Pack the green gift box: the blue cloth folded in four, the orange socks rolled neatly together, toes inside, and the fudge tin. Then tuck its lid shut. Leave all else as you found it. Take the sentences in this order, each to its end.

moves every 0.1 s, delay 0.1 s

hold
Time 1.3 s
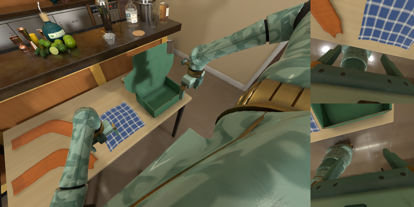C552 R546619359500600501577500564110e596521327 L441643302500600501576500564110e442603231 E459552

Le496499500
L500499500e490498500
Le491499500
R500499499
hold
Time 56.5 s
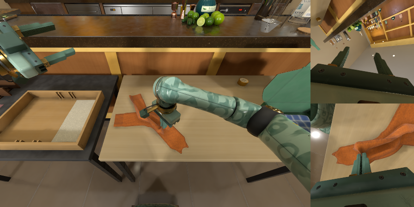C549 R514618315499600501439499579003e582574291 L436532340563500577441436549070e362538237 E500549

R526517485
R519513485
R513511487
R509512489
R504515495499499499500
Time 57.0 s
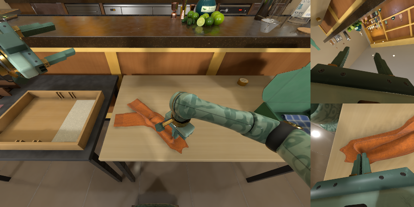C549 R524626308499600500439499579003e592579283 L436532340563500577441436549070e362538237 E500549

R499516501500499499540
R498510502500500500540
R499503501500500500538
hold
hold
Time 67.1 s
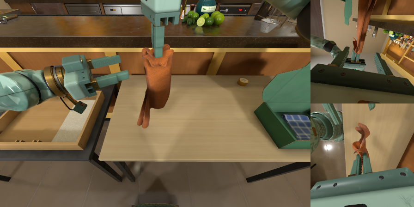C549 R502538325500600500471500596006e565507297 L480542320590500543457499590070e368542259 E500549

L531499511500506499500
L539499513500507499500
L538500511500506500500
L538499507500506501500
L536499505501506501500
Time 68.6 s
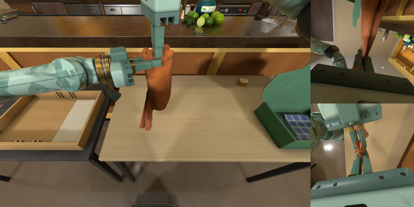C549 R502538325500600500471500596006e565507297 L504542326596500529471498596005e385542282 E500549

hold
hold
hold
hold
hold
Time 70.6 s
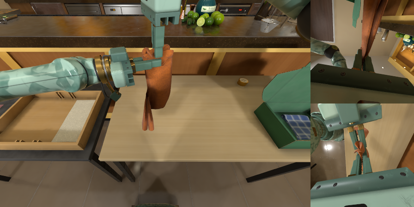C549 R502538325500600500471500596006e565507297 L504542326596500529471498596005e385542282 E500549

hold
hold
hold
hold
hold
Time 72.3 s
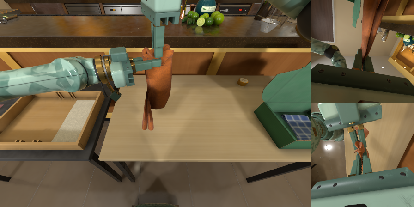C549 R502538325500600500471500596006e565507297 L504542326596500529471498596005e385542282 E500549

hold
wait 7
R500499500500500500534
hold
hold
hold
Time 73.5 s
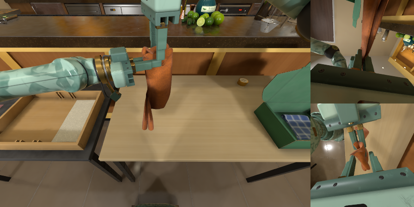C549 R502538326500600500471500596040e564507297 L504542326596500529471498596005e385542282 E500549

R509500502
R525500507
R538500511
R542500512
R541501512500500501504e532501494 L500499499511500503500
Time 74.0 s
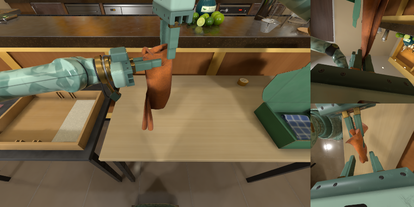C549 R516538330500600500471499596040e575508296 L504542326596500529471498596005e385542282 E500549

R540504511499500502500 L499499499531500509500
R535511509498501504511 L500500500545500514500
R529523507497501507500 L500500500551500516500
R519532505497501509511 L501499500551500515500e502516500
R510538501497501510500 L500499500550500515500e503527499
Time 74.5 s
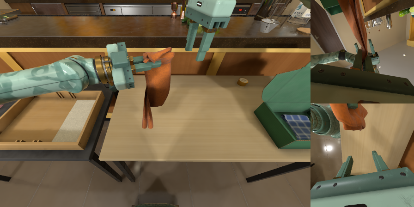C549 R532546334491600498472500596065e592519294 L504542326596500529479434572005e385547282 E500549

R504540499497501510511 L499500500551500516500
R501540499497501510500 L499499499550500516500
R501541498497501510512 L500499499551500516500
R501541498498501510500 L501500499550500515500
R501542498497501510511 L501500499551500516500e501505499
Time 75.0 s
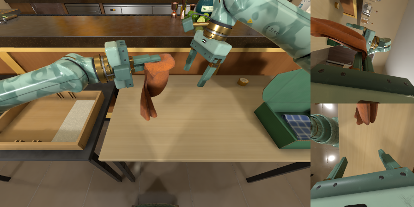C549 R534570334471595493474499597088e601540292 L504542326596500529507403478005e386552282 E500549

R501540498497501510500 L500499499550500516500
R501541498497501511511e508541487 L500499499552500516500
R501541498497501511500 L500500500551500516500e500502500
R501532499498501508500 L500499500551500516500
R500514499 L500499500550500516500
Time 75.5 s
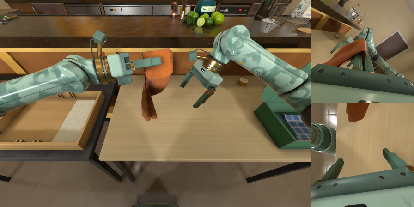C549 R534590333455588488476500597110e605560286 L504542326596500529526456414005e386554281 E500549

R500502499500500501500 L499499499551500516500
L499500499550500516500e500502500
L500500499551500516500
L500500500551500516500
L500499500551500516500e500500500
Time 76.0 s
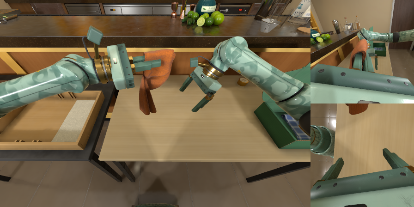C549 R534591333453588488476500597110e605560285 L504542326596500529525550417005e386553281 E500549

L500499499551500516500
L500499499551500516500
L500499499551500516500e499500499
L500499499551500516500
L500500499551500516500e500502500
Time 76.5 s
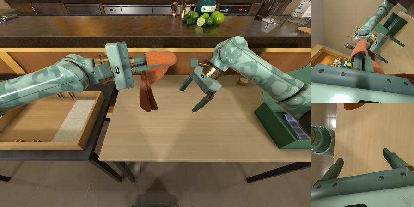C549 R534592333453588488476500597110e605560285 L504542326596500529502600493005e386553281 E500549

L500500500551500516500
L500499500550500516500e500502500
L500499500551500516500
L500500499551500516500e500502499
L499500499543500513500
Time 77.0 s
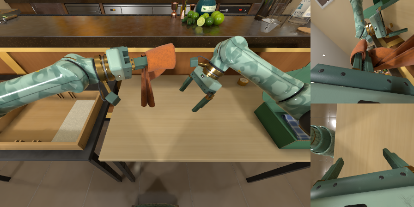C549 R534591333453588488476500597110e605560285 L504542326596500529477561576005e386553281 E500549

L500499499527501508500
L500499499515500505500
L501499499512500504500e501503500
L501499499512500504500e501500501
L503499498512501504500e497469504
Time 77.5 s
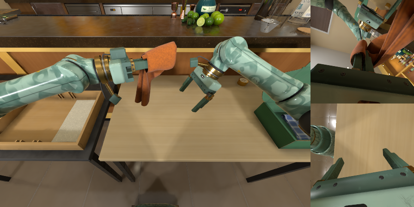C549 R534592333453588488476500597110e605561285 L504542326596500529472522593005e386554282 E500549

L500500499512500503500e494454504
L498499500511500503500
L499500499511500504500
L500500499509500504500
hold
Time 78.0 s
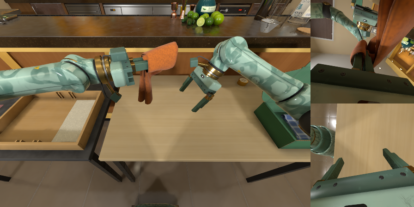C549 R534592333453588488476500597110e605560285 L504542326596500529471500596005e385541282 E500549

hold
hold
hold
hold
hold
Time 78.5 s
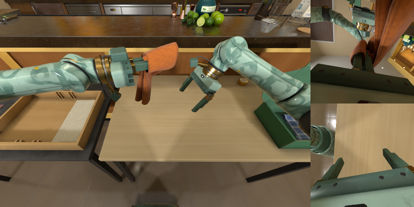C549 R534592333453588488476500597110e605560285 L504542326596500529471499596005e385542282 E500549

L503506499520501508500
L506514499539502516500
L507518498546503519500
L506518498546504519500
L505517498546505519500
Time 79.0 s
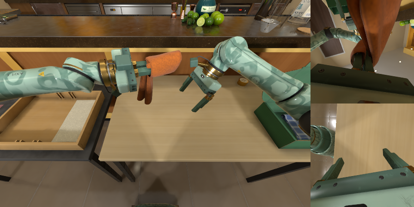C549 R534592333453588488476500597110e605560285 L506548325596506527481445581005e387540284 E500549

L505517498546506519500
L504518498547507519500
L504518498546508519500
L503518498546509519500
L502517498546510519500
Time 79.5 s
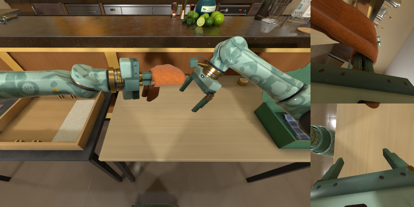C549 R534592333453588488476500597110e605560285 L509558325596517524514402510005e390537287 E500549

L501518498546511518500
L501518498547512518500
L500518498546513518500
L499517499545513518500
L498518499544514517500
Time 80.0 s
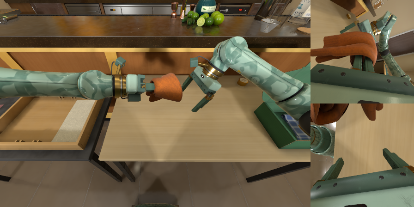C549 R534592333453588488476500597110e605560285 L509568324593528522535437430005e393533289 E500549

L497517499543515517500e500503501
L496517500542516517500e506491502
L495517501543517517500
L494517500544519518500
L493518500544520518500
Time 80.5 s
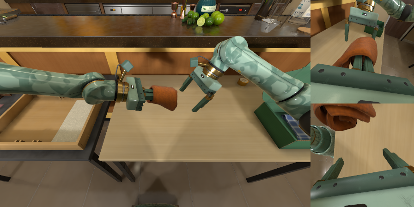C549 R534591333453588488476500597110e605560285 L507578324590538521515518403005e395527290 E500549

L492517500543521518500
L492517501542521517500
L495511501530515512500
hold
hold
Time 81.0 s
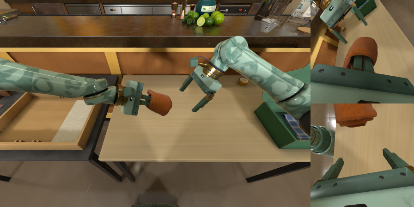C549 R534591333453588488476500597110e605560285 L503585325585548521475573436005e397525291 E500549

hold
hold
hold
hold
hold
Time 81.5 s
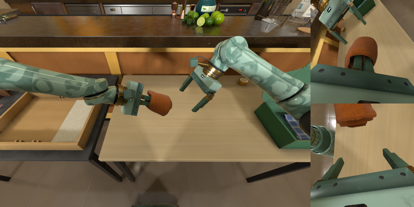C549 R534591333453588488476500597110e605560285 L503585325585548522475573436005e397525291 E500549

R497499499
R485499495
R472500492
R465500490 L499500499
R464500490
R465502490
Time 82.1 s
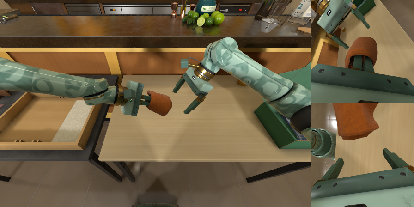C549 R522591330453588488476500597110e598561289 L503585325585548522476573436005e397525291 E500549

R465504490
R466508490
R469511491500500500460
R481508494500500500460
R493502497501500501460
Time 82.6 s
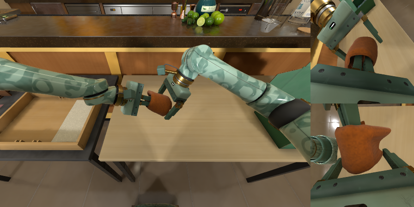C549 R505596326454588488476500597080e589564293 L503585325585548522475573436005e397525291 E500549

R500500499501500501490
R501500500500500500490
R500499500500500500490
R500499500500500500490
R500499499500500500490
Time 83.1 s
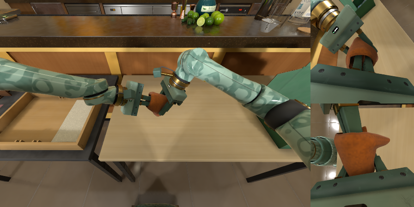C549 R504596326453588489476500597045e589565293 L503585325585548522476573436005e397525291 E500549

R500499499500500500490
R500499499500500500490
R500499500500500500490
R500499500500500500490
R500499499500500500490
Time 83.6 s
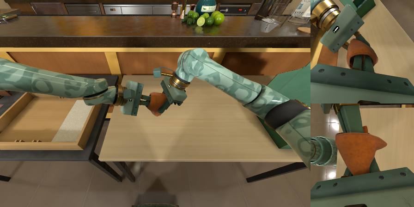C549 R504596326453588489476500597026e589565293 L503585325585548522476572435005e397525291 E500549

R500499499500500500490
R499499499500500500490
R499499499499500500490
R499498499499499500490
R499498499499499500490
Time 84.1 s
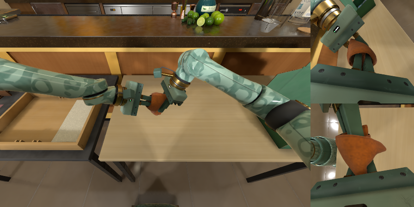C549 R505596326453588489476499597019e589565293 L503585325585548522476572435005e397525291 E500549

hold
hold
L502500500501501501510
L502500500501501501504
R499499499500500500492
R498499498500500500492
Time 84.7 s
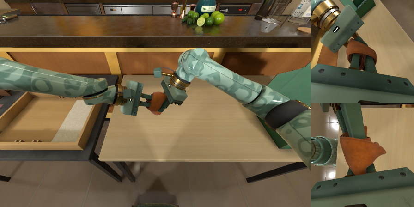C549 R505596326453588489476499597017e589565293 L503585325585548522475572436010e397524291 E500549

R498499498499500500492 L501500499
R501500499 L496497498
R505502501 L489493496
R510505502 L482490495
R512507502 L478488495
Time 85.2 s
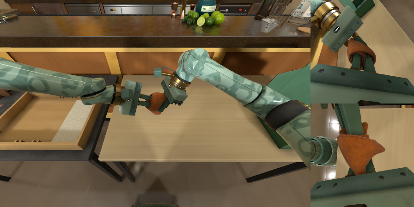C549 R506596326453587488476500597015e590565292 L500584324585548521475573436009e394522288 E500549

R511506502 L479488494
R510505502 L481489494500500500504
R509501498499506498500 L482490495
R507496493497515496500 L485491496500501500536
R505494491496522494500 L487492495
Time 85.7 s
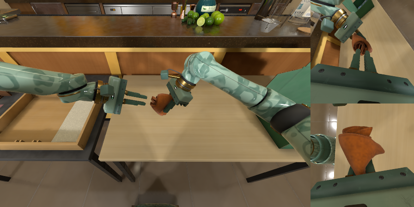C549 R511599326454588490482501598015e595565290 L489578322585548522476573436028e387514280 E500549

R504494492495526493500 L487492496500500501540
R504495493494527493500 L487492496500500501536
R504496494494527493500e503489502 L488493496
R504496494494528493500 L491495497
R504495494495528493500 L496497499
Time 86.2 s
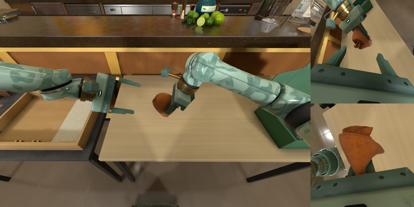C549 R513596323463593502529510595015e597559291 L483574320585548522475573436085e385509274 E500549

R505496494495528493500 L499499499
R505496494494527493500
R505495493494528493500
R505495492494528493500
R505495492495528493500
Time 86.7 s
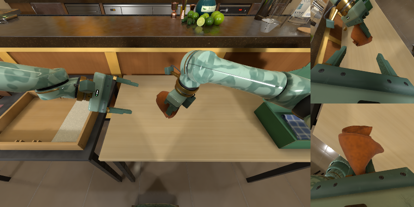C549 R516594320478597507573511567015e596548294 L482574320585548521475573436085e385509274 E500549

R505495493495528493500
R505495493494528493500
R505495492494528493500
R505495492495528493500e490480504
R505495491495527493500e491482503
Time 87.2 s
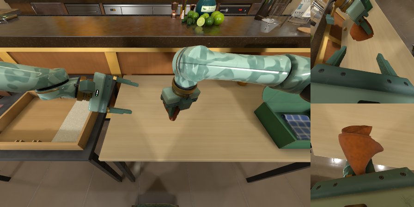C549 R518592316494600504597505523015e592536297 L482574320585548521475573436085e385509274 E500549

R503496493496521495500
R502498497498511497500
hold
hold
hold
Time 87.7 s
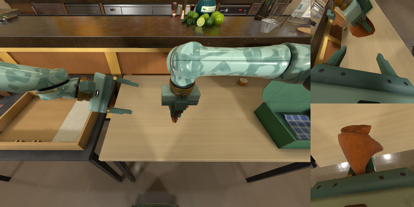C549 R519591314500600500600500499015e590533297 L482574320585548521475573436085e385509274 E500549

hold
hold
hold
hold
R500499499500501500500
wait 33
B500497500
B501490500
B501481500
R502500500 B502472500
